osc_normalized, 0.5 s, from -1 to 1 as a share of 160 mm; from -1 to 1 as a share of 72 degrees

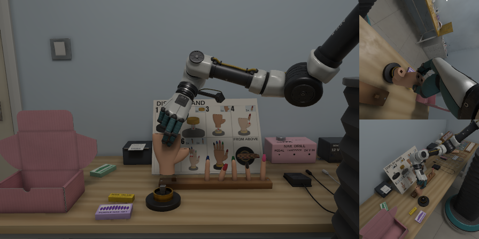R 515 -340 182, 44 0 -90, -1 100 -1, 23, tips 15 27 124, 24 65 126, 7 65 125, -10 43 56, -22 42 51. Base. Camera 362 423 387, 15 -97 -18, -99 -15 -2

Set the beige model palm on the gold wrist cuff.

[0.023, 0.235, -0.081, -0.001, -0.004, -0.049, 0.82, 0.000, 0.000, 0.000, 0.000, 0.000, 0.000, 0.000, 0.000, 0.000, 0.000, 0.000, 0.000, 0.000, 0.000, 0.000, 0.000, 0.000, 0.000]
